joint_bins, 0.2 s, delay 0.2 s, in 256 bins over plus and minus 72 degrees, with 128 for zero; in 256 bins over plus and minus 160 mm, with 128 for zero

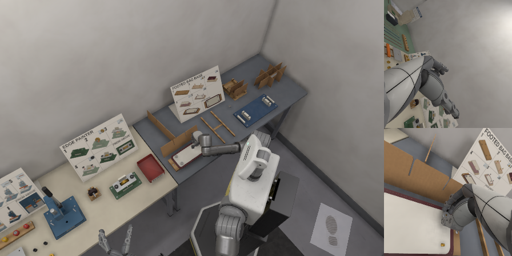R joints -3 31 -29 125 -12 -98 76, 454 -333 46, 0 -1 -100, 72 -70 1, 16, tips 16 33 134, 26 64 136, 6 66 136, -11 47 60. L joints -20 56 29 134 64 -18 103, 508 453 487, 56 -81 18, -82 -57 2, 104, tips 9 10 133, 25 -112 135, 7 -113 135, -11 -113 131. Torso joints 807. Base. Camera 146 596 1735, 19 -51 -84, -91 -41 4

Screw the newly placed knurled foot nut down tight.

129 151 124 127 155 163 98 61 128 126 128 128 130 128 128 129 128 128 128 128 128 128 128 128 128 128 128 255 128 128 128 128 128 128 128 128 128 128 128 128 128 128 128 128
